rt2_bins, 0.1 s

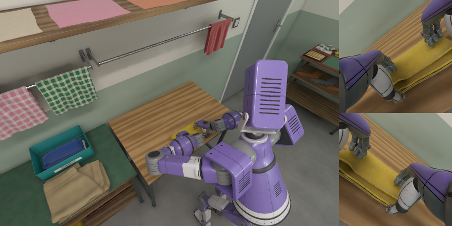R 406 -71 44, 8 1 -100, 100 5 8, 61, tips 15 9 124, 21 85 125, 4 85 125, -13 85 122. L 407 70 44, 8 -1 -100, -100 4 -8, 62, tips 15 -8 124, 21 -85 125, 4 -85 125, -13 -85 122. Base. Camera -17 541 1052, 52 -40 -75, -60 -80 2

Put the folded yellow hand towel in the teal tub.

0 128 128 125 129 126 127 91 128 128 128 128 128 128 128 128 128 128 128 128 128 128 126 127 127 128 90 128 128 128 128 128 128 128 128 128 128 128 128 128 128 128
